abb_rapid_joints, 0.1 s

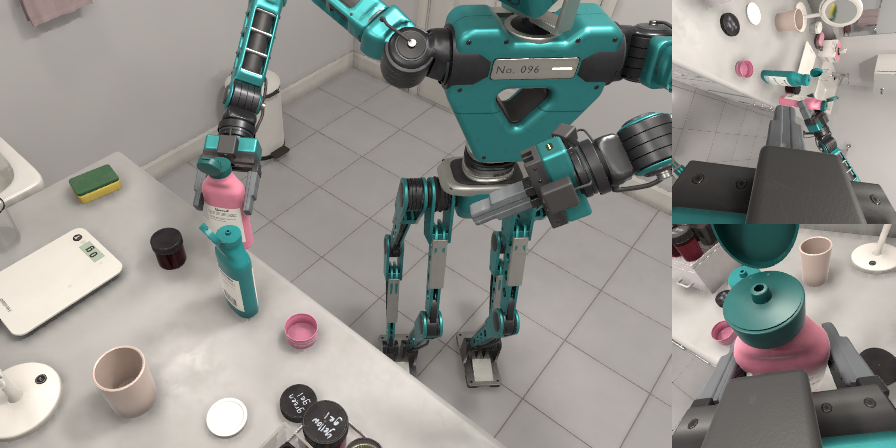R joints 54 139 -97 124 -118 -14 -150, 263 -566 169, 87 -15 -47, -17 -99 0, 78. L joints 104 8 -87 73 132 -47 35, 472 -186 339, -3 -85 -53, -33 -49 81, 0. Torso joints 212. Camera 979 -401 844, -70 3 -71, 4 100 0
T_ROB_R: MoveAbsJ [54.1,138.7,-96.7,123.9,-117.7,-14.3,-150.3], vmax, fine, tool0;
T_ROB_R: g_MoveTo 78.5;
T_ROB_L: MoveAbsJ [103.9,8.1,-87.4,73.2,132.5,-47.3,35.4], vmax, fine, tool0;
T_ROB_L: g_MoveTo 0.0;
Set_torso [212.1];

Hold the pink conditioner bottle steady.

T_ROB_R: MoveAbsJ [54.0,136.5,-97.3,127.9,-120.5,-15.4,-152.9], vmax, fine, tool0;
T_ROB_R: g_MoveTo 68.9;
T_ROB_L: g_MoveTo 0.4;
